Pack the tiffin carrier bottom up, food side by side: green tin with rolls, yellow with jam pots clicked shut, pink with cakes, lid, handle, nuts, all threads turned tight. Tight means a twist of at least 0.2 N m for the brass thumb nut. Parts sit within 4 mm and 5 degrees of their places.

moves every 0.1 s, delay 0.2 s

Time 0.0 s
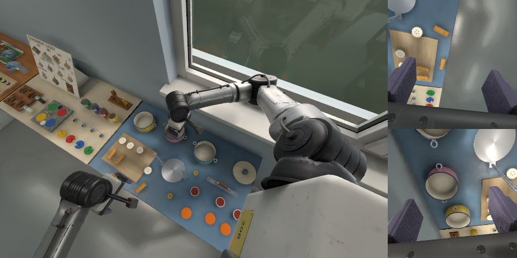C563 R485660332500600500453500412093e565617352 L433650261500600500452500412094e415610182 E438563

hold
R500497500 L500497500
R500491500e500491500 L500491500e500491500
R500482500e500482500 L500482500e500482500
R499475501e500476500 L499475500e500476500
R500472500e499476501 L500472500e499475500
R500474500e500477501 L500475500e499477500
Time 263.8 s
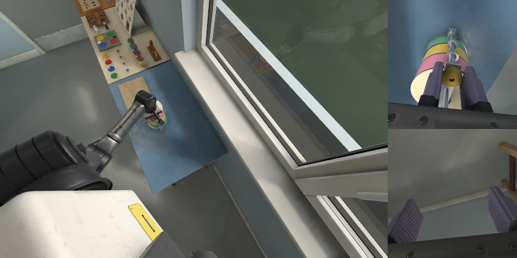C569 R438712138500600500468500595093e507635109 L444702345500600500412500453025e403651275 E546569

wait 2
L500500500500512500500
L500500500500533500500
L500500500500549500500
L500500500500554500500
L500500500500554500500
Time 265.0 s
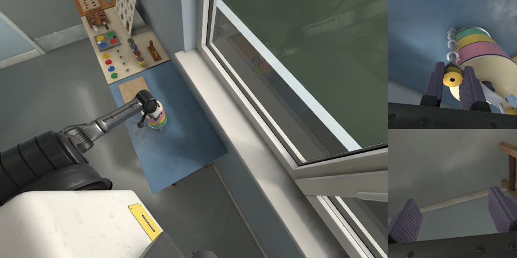C569 R437712138500600500468500595093e507635109 L444702345500600500430500571024e385635293 E546569

L500500500500554500500
L500500500500554500500e494479521
L500500500500555500500
L500500500500555500500
L500500500500555500500
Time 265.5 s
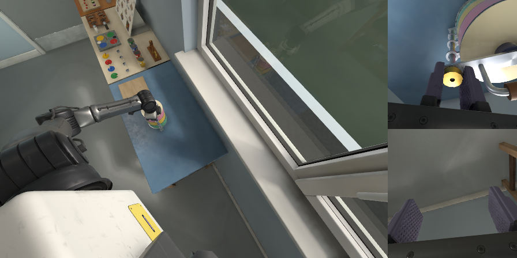C569 R438712138500600500468500595093e507635109 L444702345500600500510500600024e381625303 E546569

L500500501500554500500
L500500501500554500500e501486515
L500500501500554500500
L500500501500555500500
L500500501500555500500
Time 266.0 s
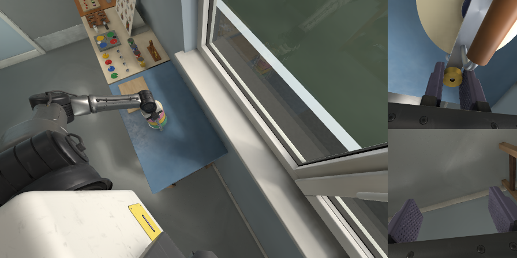C569 R438712138500600500468500595093e507635109 L444702345500600500592500538024e381614314 E546569

L500500501500554500500
L500500501500555500500
L500500501500543500500
L500499501500522500500
L500499501500506500500
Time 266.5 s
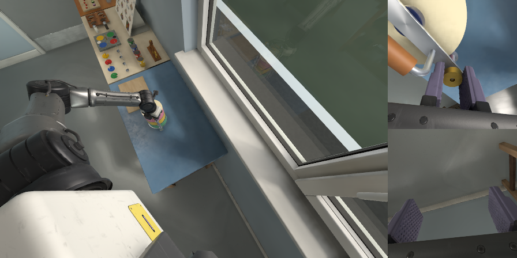C569 R438711138500600500468500595093e507635109 L444702345500600500588500453024e382609320 E546569

hold
hold
L500499501500500500510
L500499501500500500507
hold
hold
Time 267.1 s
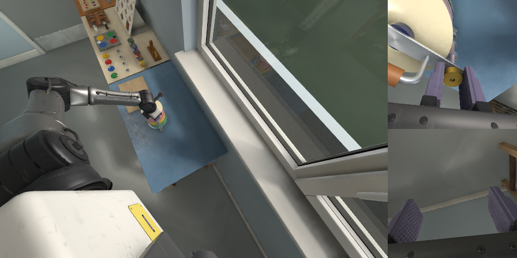C569 R438711138500600500468500595093e507635109 L444702345500600500577500436024e382608321 E546569

hold
hold
L500496499
L500488499
L500485500500488500500e494493499
L500491501500466500500
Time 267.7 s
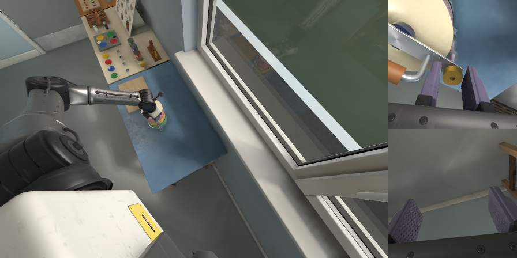C569 R438711138500600500468500595093e507635109 L444700345500600500577500437031e382606321 E546569

L500499499500449500500
L500501499500443500500
L500500500500442500500
L500500500500442500500
L500500500500442500500e498516485
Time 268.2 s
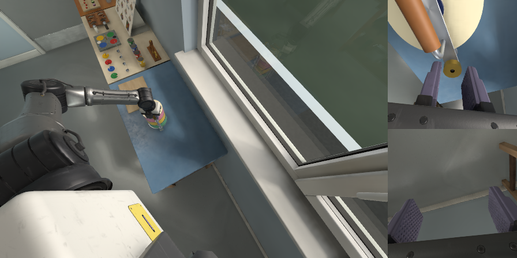C569 R438712138500600500468500595093e507635109 L444697346500600500599500514031e380609317 E546569

L500500500500442500500
L500500499500442500500
L500500500500442500500
L500500500500442500500e501523479
L500501500500442500500
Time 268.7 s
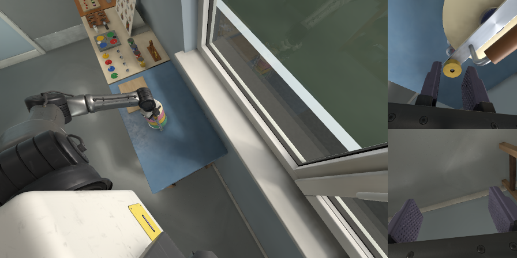C569 R438712138500600500468500595093e507635109 L444697345500600500538500593031e379617309 E546569

L500501499500443500500
L501500500500443500500
L500500500500442500500
L500500500500442500500
L500500500500442500500e517528472
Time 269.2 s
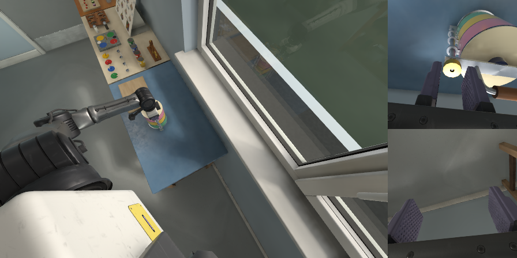C569 R438711138500600500468500595093e507635109 L444697345500600500440500580031e382630297 E546569

L501500500500443500500
L501501500500443500500
L500501500500442501500
L500500500500442501500
L501500500500442500500
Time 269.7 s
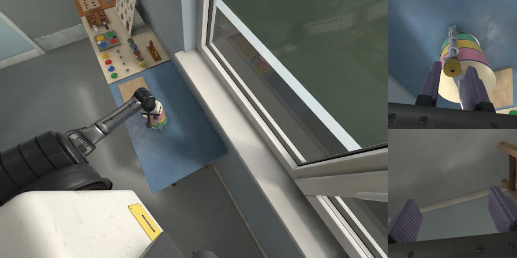C569 R437712138500600500468500595093e507635109 L444698345500600500401500488031e392644283 E546569

L500505500500451500500
L500513500500465500500
L500515500500480501500
hold
hold
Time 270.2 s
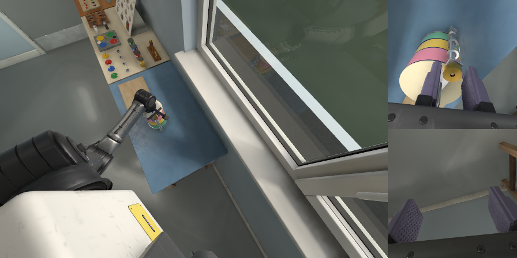C569 R438712138500600500468500595093e507635109 L444701345500600500434500425031e404652274 E546569

hold
L499500500500500500496
hold
hold
hold
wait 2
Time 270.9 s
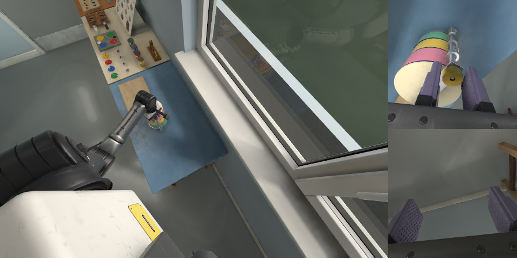C569 R438712138500600500468500595093e507635109 L444702345500600500437500423031e405653274 E546569

hold
hold
L500500500500500500496
hold
L500500500500500500496
hold
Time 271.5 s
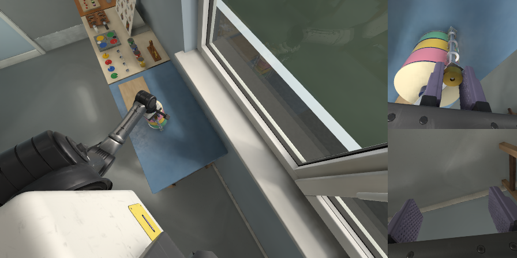C569 R438712138500600500468500595093e507635109 L444702345500600500437500423024e405653274 E546569

L500500500500512500500
L500500500500533500500
L500500500500549500500
L500500500500554500500
L500500500500554500500
L500500500500555499500
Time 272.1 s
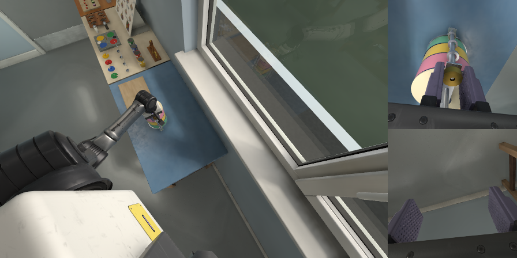C569 R437712138500600500468500595093e507635109 L444702345500600500407500462024e399649278 E546569

L500500500500555500500
L500500500500555500500
L500500500500554500500
L500500500500554500500
L500500500500554500500
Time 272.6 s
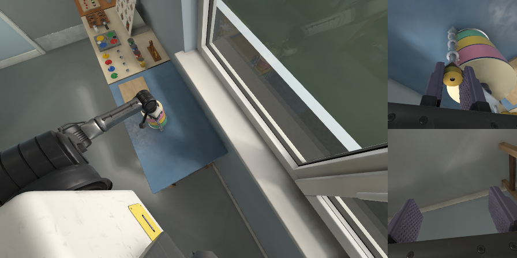C569 R438712138500600500468500595093e507635109 L444702345500600500423500564024e385635293 E546569

L500500500500555500500
L500500500500555500500
L500500500500555500500
L500500500500555500500
L500500500500555500500
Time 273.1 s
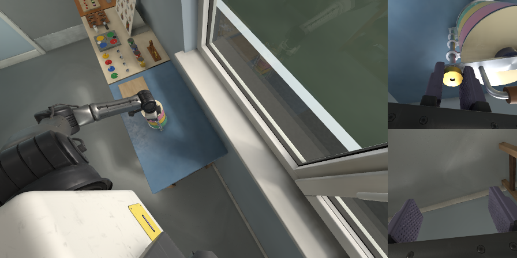C569 R438712138500600500468500595093e507635109 L444702345500600500510500600024e381622306 E546569

L500500501500554500500e500485516
L500500501500554500500
L500500501500555500500
L500500501500555500500
L500500501500555500500
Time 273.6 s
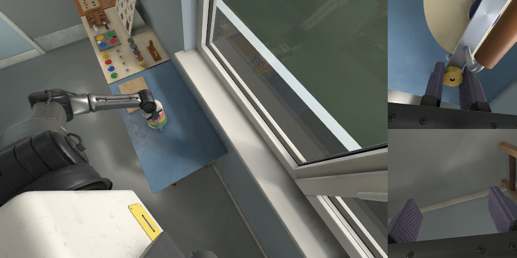C569 R438711138500600500468500595093e507635109 L444702345500600500583500556024e381615313 E546569

L500500501501555500500
L500500501501555500500
L500500501500554500500
L500500501500554500500
L500500501500555500500e502494505
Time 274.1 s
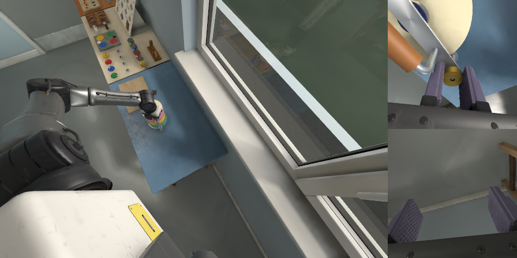C569 R438711138500600500468500595093e507635109 L444702345500600500588500453024e383608321 E546569

L500499501500543500500
L500499501500522500500
hold
hold
L500499501500500500510
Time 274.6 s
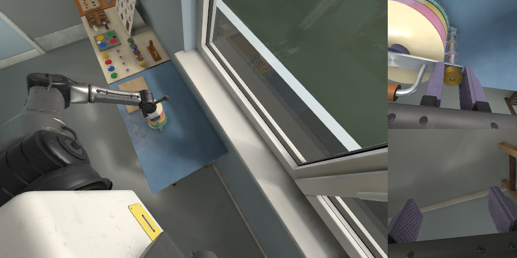C569 R438711138500600500468500595093e507635109 L444702345500600500547500412024e383606323 E546569

L500499501500500500509
hold
hold
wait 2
L500499499500499500500
L500492499500492500500
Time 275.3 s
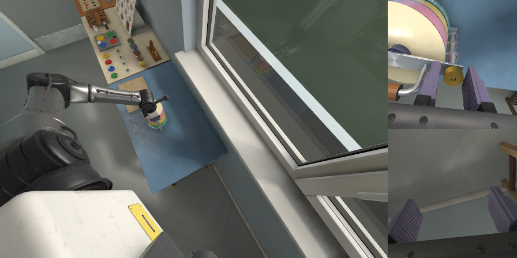C569 R438711138500600500468500595093e507635109 L444702346500600500547500412033e383606323 E546569

L500485500500482500500
L500488500500466500500
L500495500500453500500
L501500499500446500500
L500500500500444500500
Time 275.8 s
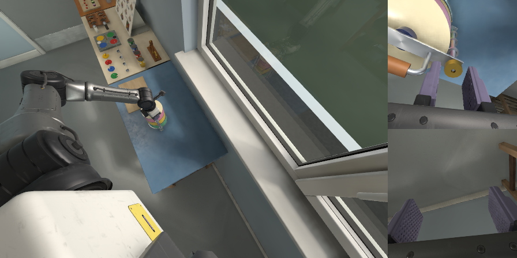C569 R438712138500600500468500595093e507635109 L444697346500600500581500441033e382604322 E546569

L500500500500444500500e496510490
L500500500500444500500
L500501499500444500500
L500500500500444500500
L500500500500445500500
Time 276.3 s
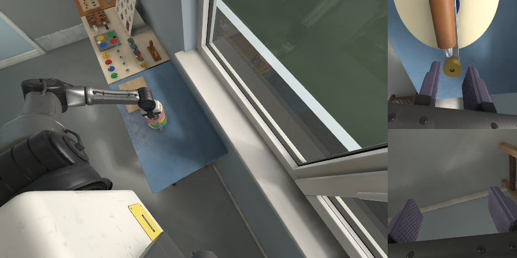C569 R438712138500600500468500595093e507635109 L444697345500600500596500527033e380607319 E546569

L500500500500445500500e498516485
L500500500500444500500
L500501500500444500500
L500500500500444501500
L500500500500445501500
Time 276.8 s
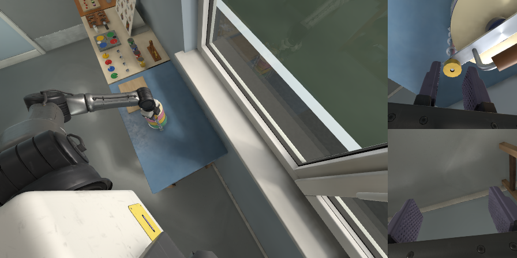C569 R438712138500600500468500595093e507635109 L444697346500600500520500598033e379616310 E546569

L501500500500445500500e503524478
L500501500500444500500
L500501499500444500500
L500500500500445500500
L500500500500445500500
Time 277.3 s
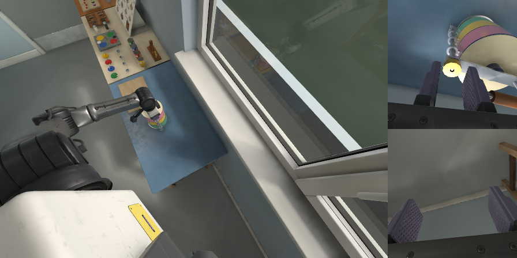C569 R438711138500600500468500595093e507635109 L444697345500600500428500569033e381628299 E546569

L500500500500444500500
L501500500500444500500
L501500500500445501500
L500500500500445501500
L500500500500444500500
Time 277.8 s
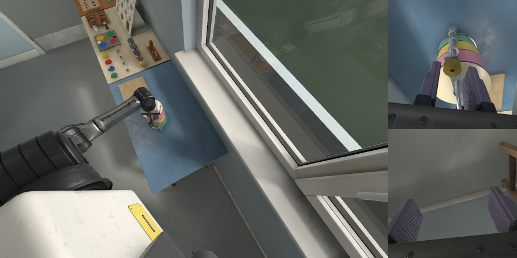C569 R438711138500600500468500595093e507635109 L444697345500600499403500477033e389641286 E546569

L500500500501444500500
L500502500500447501500
L501509500500459501500
L501516500500473500500
L500513500500487500500
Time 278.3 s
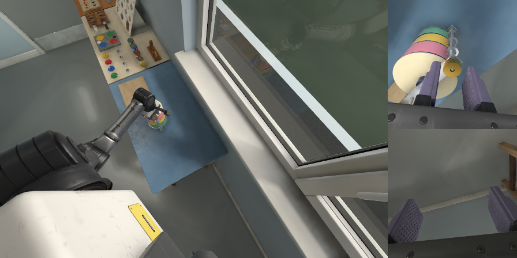C569 R438711138500600500468500595093e507635109 L444698345500600500460500408033e403652275 E546569

hold
hold
L500500500501500500496
hold
hold
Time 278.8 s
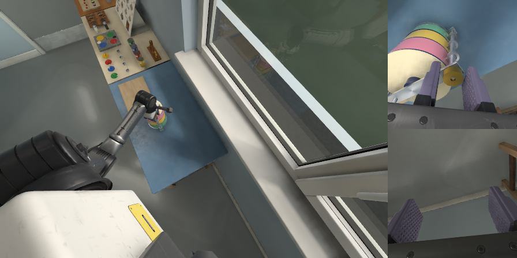C569 R438711138500600500468500595093e507635109 L444702346500600500471500404033e406653273 E546569

hold
L500499500500500500496
hold
L500500500500500500496
hold
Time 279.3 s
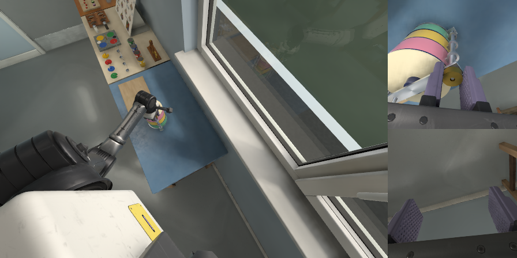C569 R438711138500600500468500595093e507635109 L444702345500600500471501404025e406653273 E546569

L500500500500504500496
L500500500500523500500
L500500501500544500500
L500500501500556500500
L500500501500558500500
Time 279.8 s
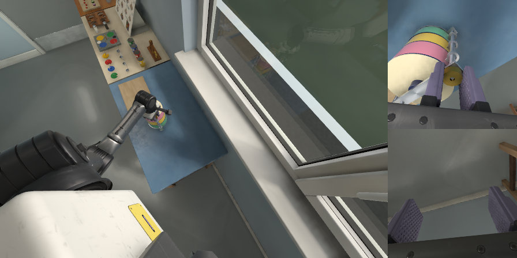C569 R437711138500600500468500595093e507635109 L444702345501600500443500418024e401650276 E546569

L500500501500558500500
L500500500500559500500
L500500501500559500500
L500500501501558500500
L500500501501558500500
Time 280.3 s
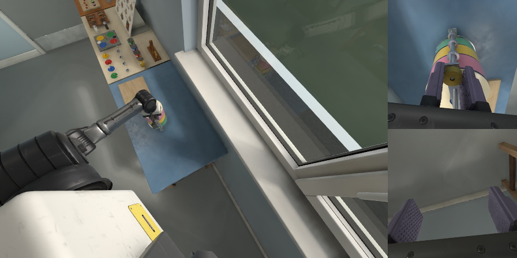C569 R437711138500600500468500595093e507635109 L444702345501600499400501508024e387638289 E546569

L500500500501558500500
L500500500500558501500
L500500500500558501500
L500500500500558500500
L500500500500558500500
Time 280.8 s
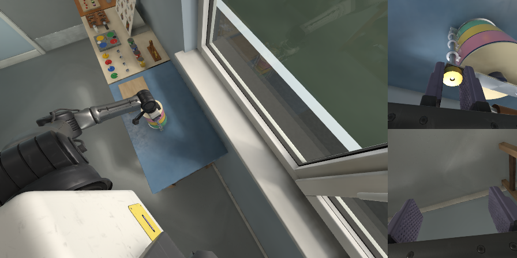C569 R437711138500600500468500595093e507635109 L444702345500600500456500590024e381625303 E546569

L500500500500558500500
L500500500500558500500
L500500500500558500500
L500500500500558500500
L500500500500558500500
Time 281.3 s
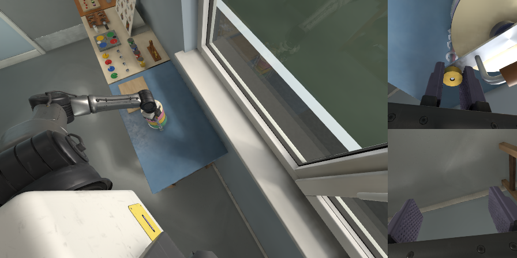C569 R438711138500600500468500595093e507635109 L444702345500600500556500583024e381615314 E546569

L500500500500558500500
L500500500500558500500
L500500500500558500500
L500500500500558500500e502493506
L500500500500558500500
